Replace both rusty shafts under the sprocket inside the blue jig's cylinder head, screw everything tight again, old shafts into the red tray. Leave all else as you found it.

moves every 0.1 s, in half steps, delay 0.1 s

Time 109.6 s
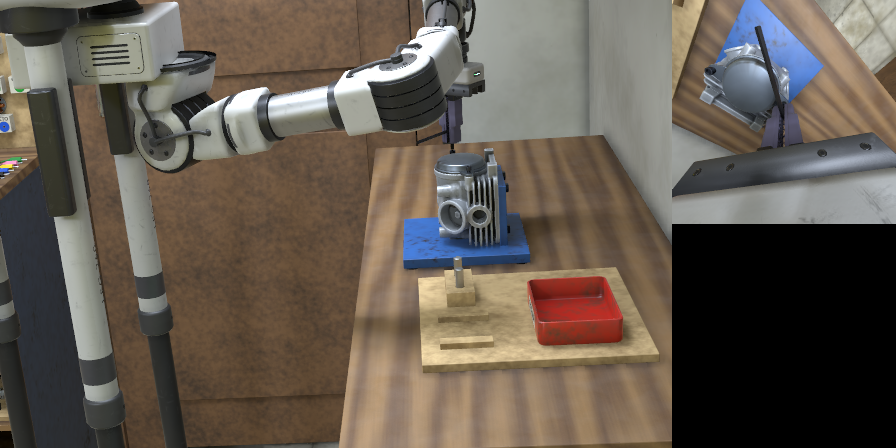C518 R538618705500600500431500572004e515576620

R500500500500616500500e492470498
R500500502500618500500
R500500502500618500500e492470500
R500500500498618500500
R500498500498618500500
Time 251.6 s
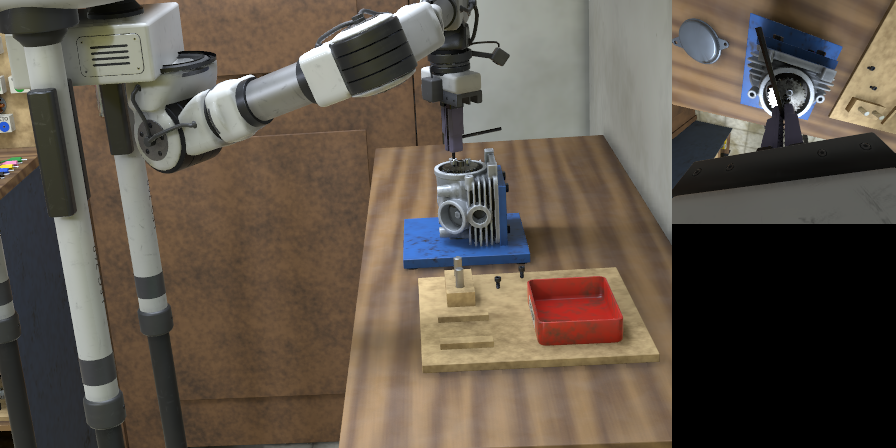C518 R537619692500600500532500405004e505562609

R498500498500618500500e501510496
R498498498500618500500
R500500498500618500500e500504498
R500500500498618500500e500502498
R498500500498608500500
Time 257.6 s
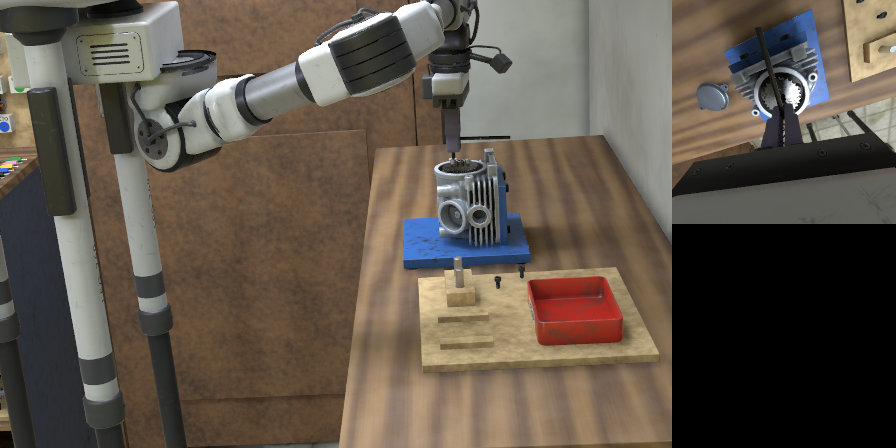C518 R537619692499600500472500404004e505561609

R500508500
R500508500
R500506500
hold
hold
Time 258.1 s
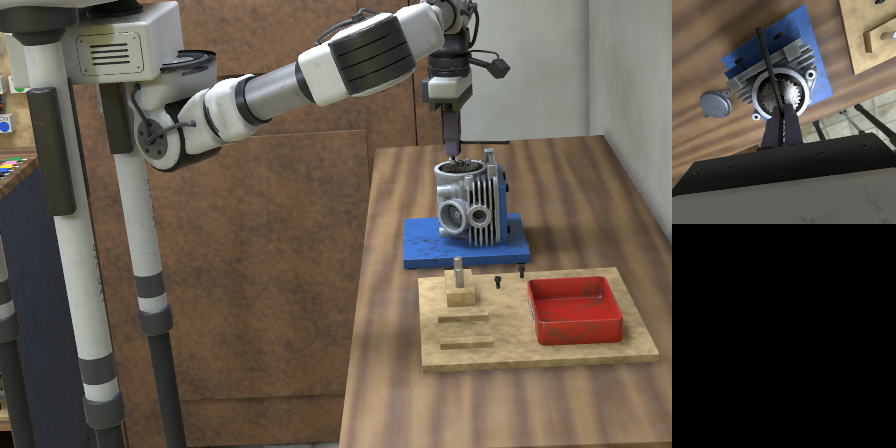C518 R537620692499600500468500405004e505561608

R502502500500500500514
hold
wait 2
R500500500
hold
hold
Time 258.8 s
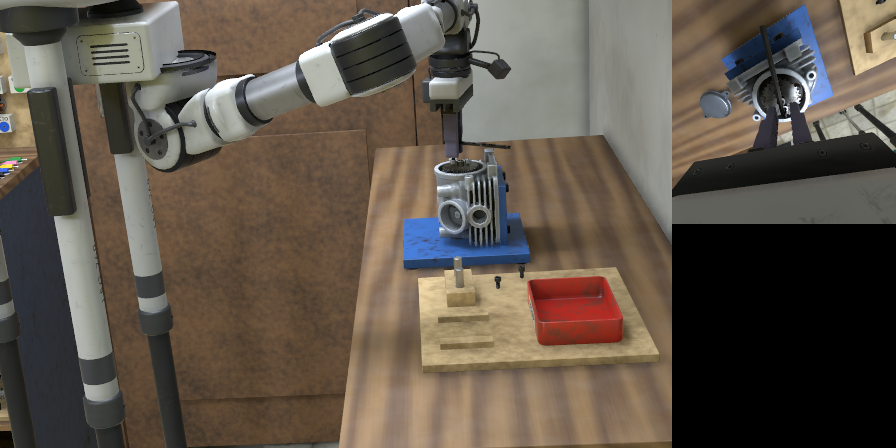C518 R537620692499600500468500405018e505561609

R504498499504500509500
R507496497506500518500
R513494497507500514500
R517492496510500502500
R519490496524502493500
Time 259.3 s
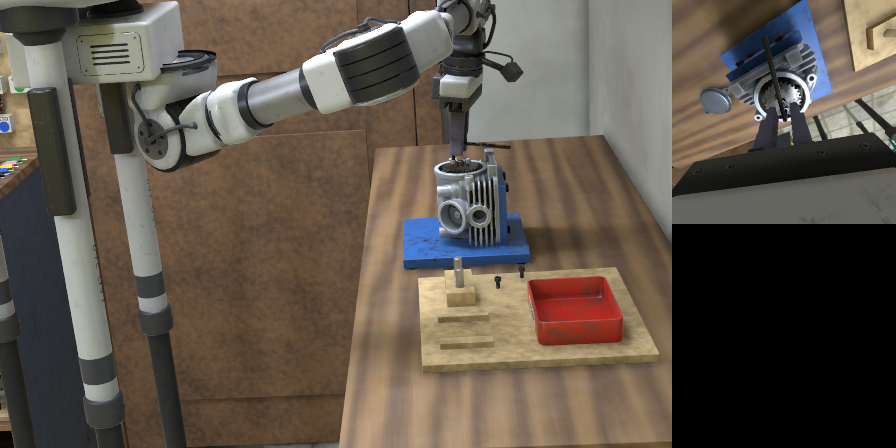C518 R539619691491599505468502405018e506564608

R520492494537504488500
R518494494551506482500
R515494495562506479500e436594406
R511494498566508478500e425612410
R506496499568508478500
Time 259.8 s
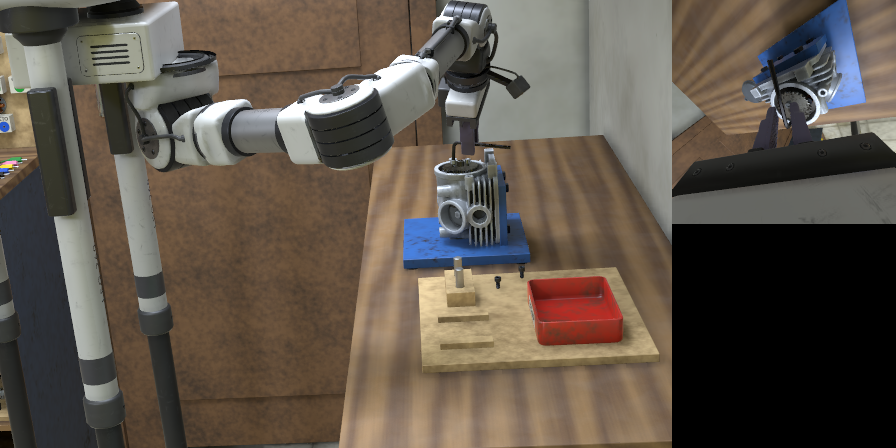C518 R544617690507588547468546417018e496579590

R504496501564506479500
R502498502555506481500e427628468
R500498502540504486500
R500498500526502491500
R500500500513502495500
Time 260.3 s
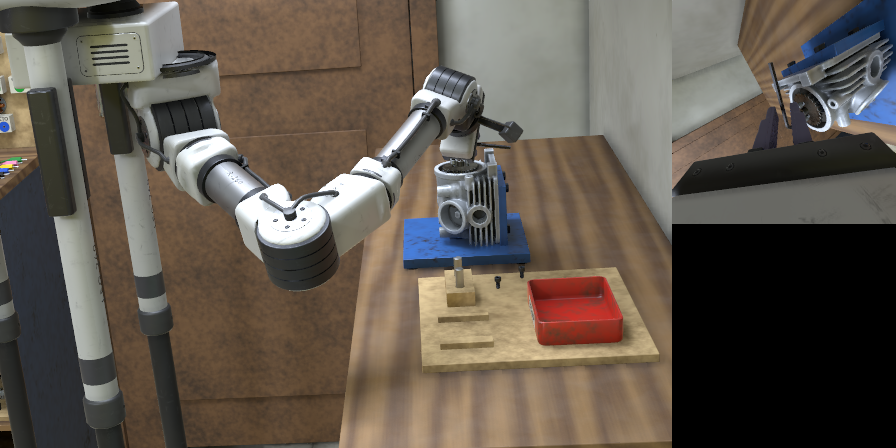C518 R545616690523552583476585453018e475615578

hold
hold
hold
hold
R502502502495500503482
R501502504491500504500
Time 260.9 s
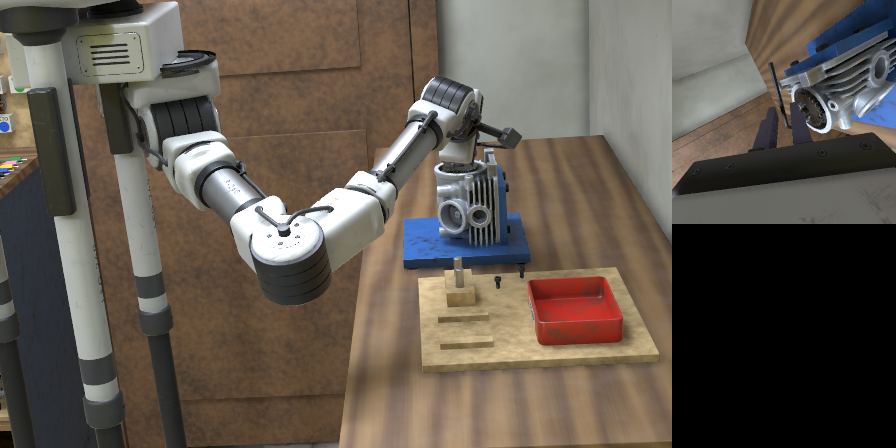C518 R545616690524550583476586455018e475616578

R499502504493500503500
R498500502498496500500
R497498503503482488500
R494496507505470479500
R496496507503464484500
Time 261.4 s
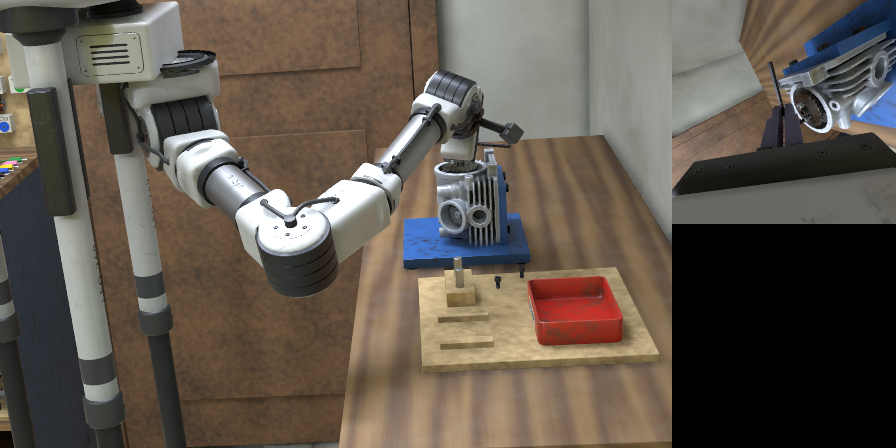C518 R544616691519551584484586451005e477618580

R498500508501462494500
R498500510500460498500
R498500510500462500500e545496530
R498500510500462500500e545490530
R496500507500466500500
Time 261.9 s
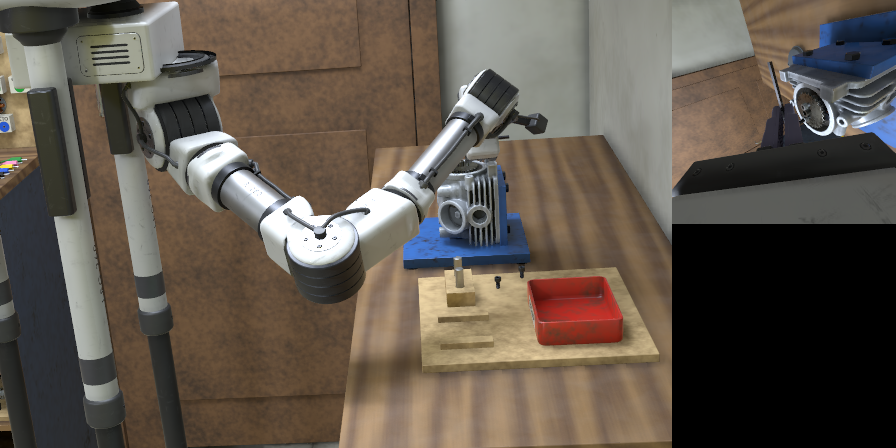C518 R544616693493550587504587450005e486620587

R497500505500478500500
R500500502
hold
hold
R500500498500504500508
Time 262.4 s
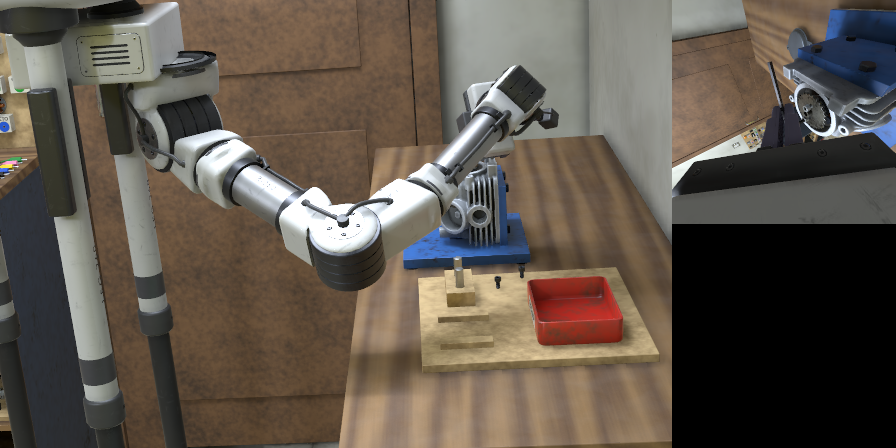C518 R543616695479550584513587452004e492619591

R500498498500508500500
R500494500
R500490500
R500484500
R500478498498500498500
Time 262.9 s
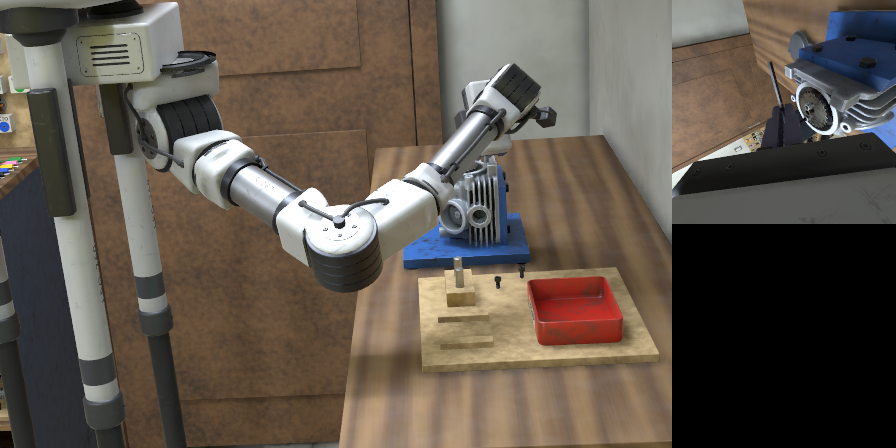C518 R543615694482550585511587451005e491619591

R500468492496498491500
R498462483490494479500
R492470459484490468500e491454477
R490480434478488460500e475456466
R484498415475484456500e458468458
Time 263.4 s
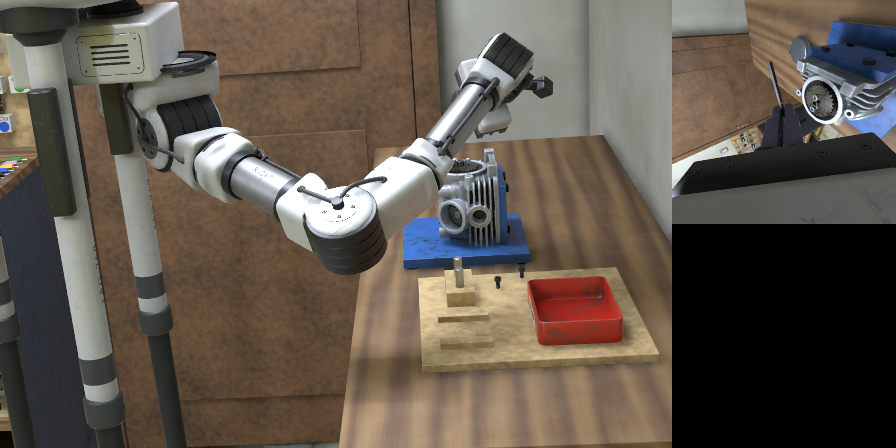C518 R543607690486558580525580446005e491611588

R482516404473482453500e444482455
R480532393471480455500e434496455
R479540389469478456500e427504458
R478546387468478458500e419510460
R478550385466476460500e415516465
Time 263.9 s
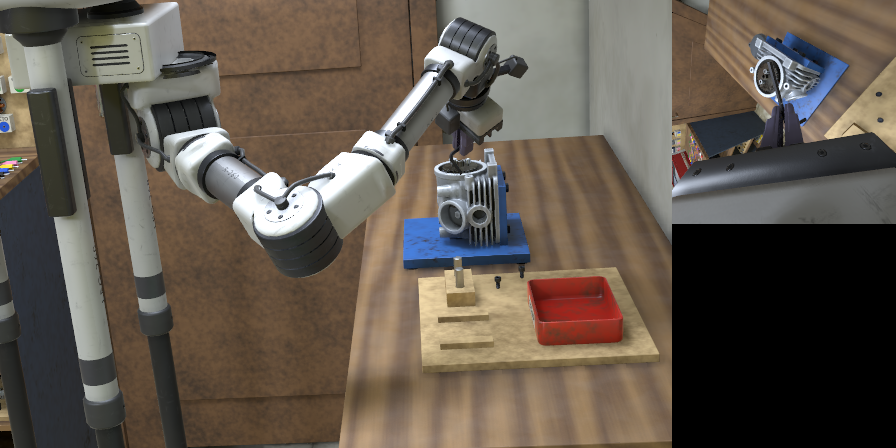C518 R537612663504579561563546437005e475608576

R480556385465476464500e414522471
R479558387464476466500e407526476
R479560389463476465500e403528483
R479560389460474467500e400528489
R479562391459474471500
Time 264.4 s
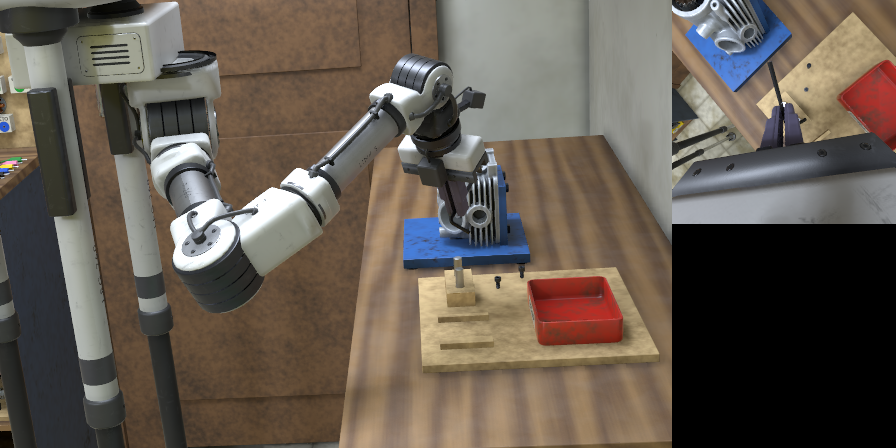C518 R531627632523590536585500447005e450614569

R480564393459474473500
R483564398457474472500e399532511
R485560409458474475500
R487548430463478480500
R492538451470484485500
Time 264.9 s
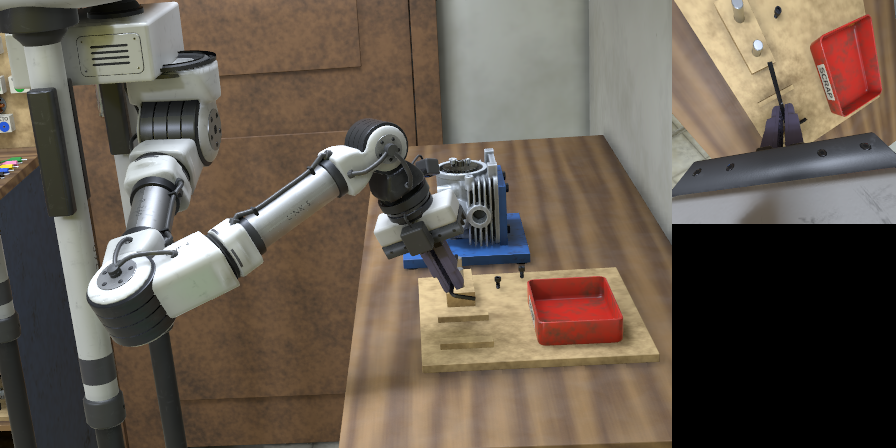C518 R526644605542590509589461477005e423624571

R498526473479490491500
R499514487487494495500
R499508494493496496500
R500504498495496497500
R500502500
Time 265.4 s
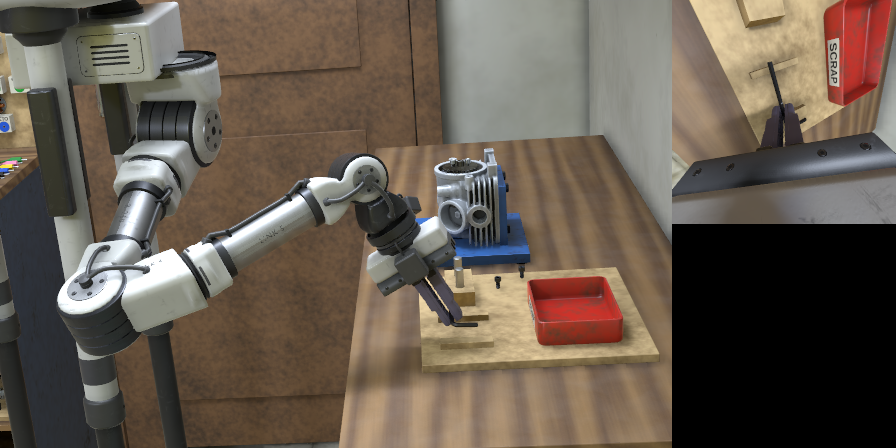C518 R525651597549587497587451494005e415627573

hold
hold
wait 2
R500510498498502500500
R500518498494502499500
R500518500
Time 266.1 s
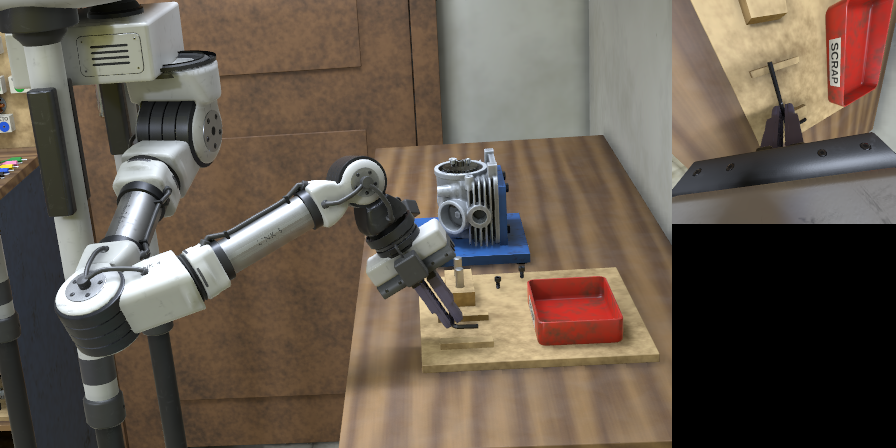C518 R525652597550587495586450495005e414628574

R500514500498500498500
hold
hold
hold
R500500500500500500510
R500500500500500500506
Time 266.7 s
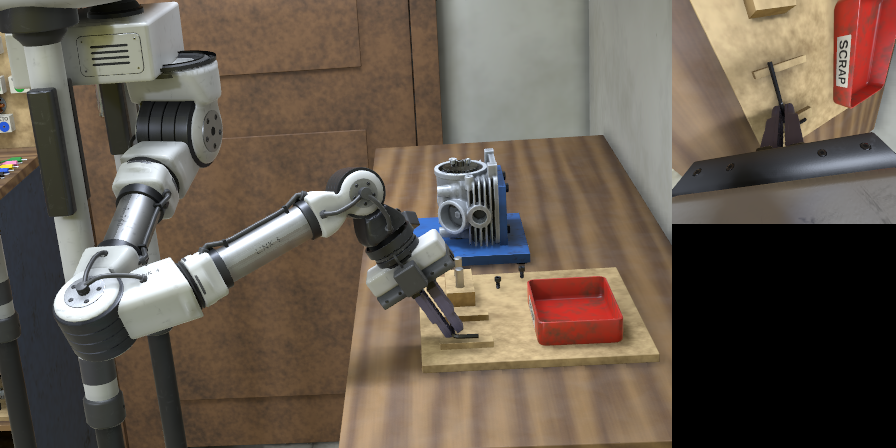C518 R525655597551586494586449496005e413629575

hold
hold
hold
hold
hold
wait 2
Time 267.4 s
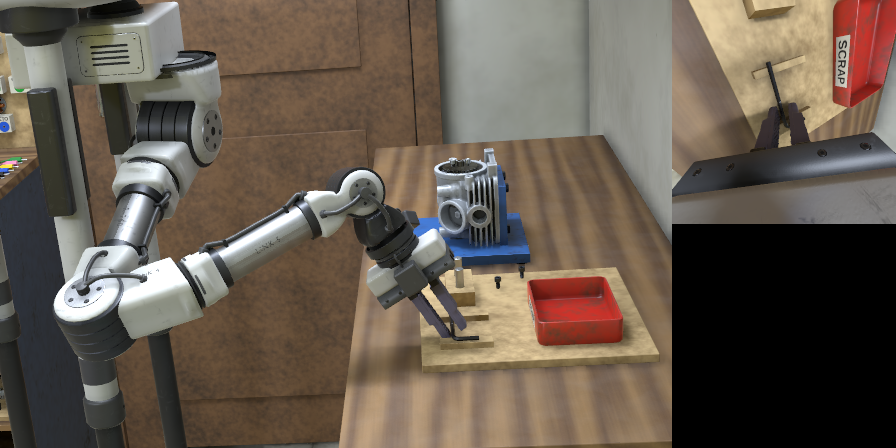C518 R525655597551586494586449496015e413629575

hold
R496492501
R487478501
R484470501
R484470501
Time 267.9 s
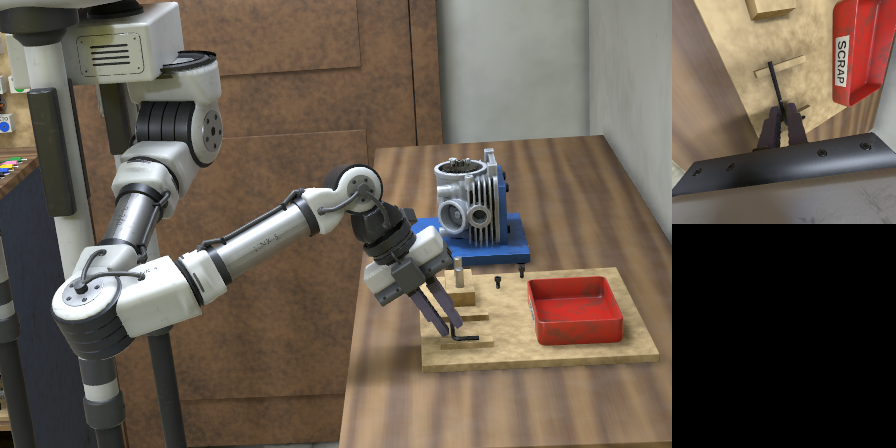C518 R523652597551586494586449496011e411627574

R488480499
R494492501
hold
hold
R502488511505510503505
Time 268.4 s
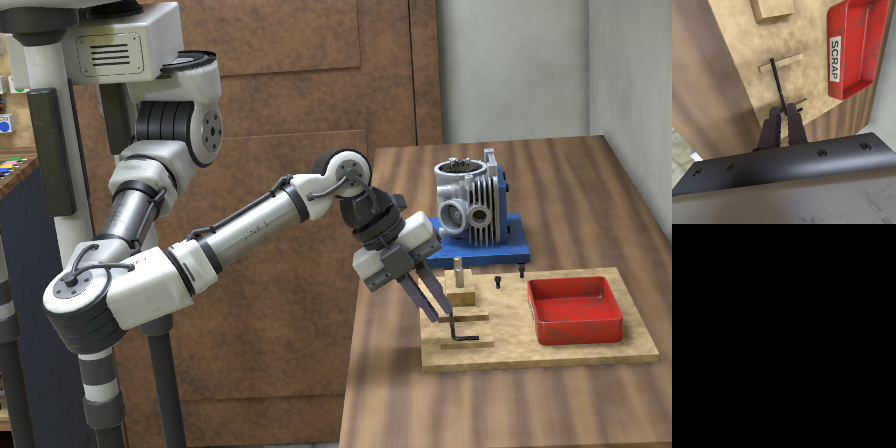C518 R521648597551586494586449496011e410626574

R505474524511520506500
R513460552518532510500
R519450580522540513500e615466472
R523448599523544515500e635442472
R526448606521544515500e638410477
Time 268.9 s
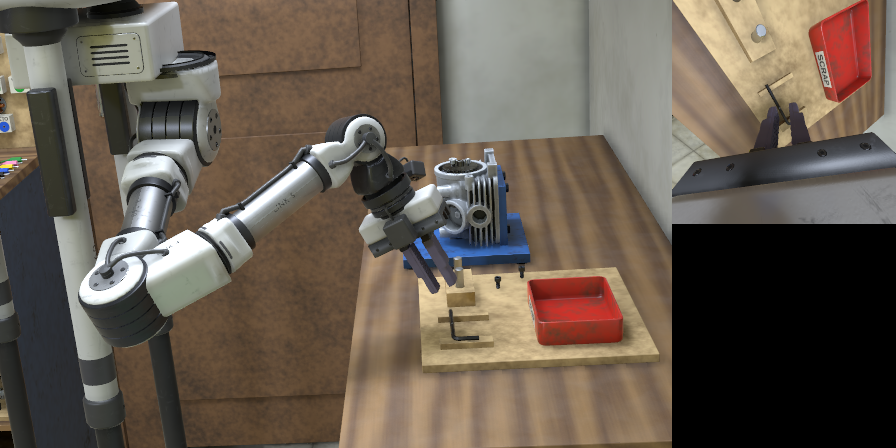C518 R523640608543590494586457471016e427622570

R527448610520544512500e637386491
R527450612518544512500e633378508
R528456615517546514500e633392527
R528458615517546514500
R528458615515546514500e618408560
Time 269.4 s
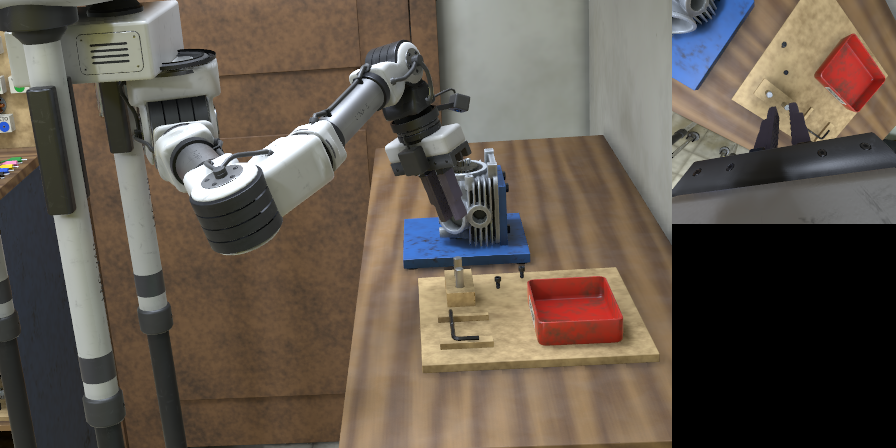C518 R531627638529596495569476432016e464593570

R528460615514546513500e606412568
R528464617514548513500e603436582
R527470619513548515500
R528478617511550517500
R525486610509552516500
